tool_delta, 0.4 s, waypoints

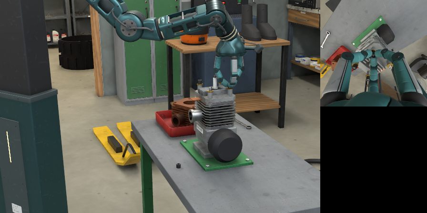R 218 405 1537, -1 100 0, -80 -1 -60, 8, tips 0 -13 151, 10 6 150, -10 6 151. Base. Camera 664, -1 30 95, 100 3 0

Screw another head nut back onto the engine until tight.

R500499500500501511504t500498500i501501500m499501500 B500500500
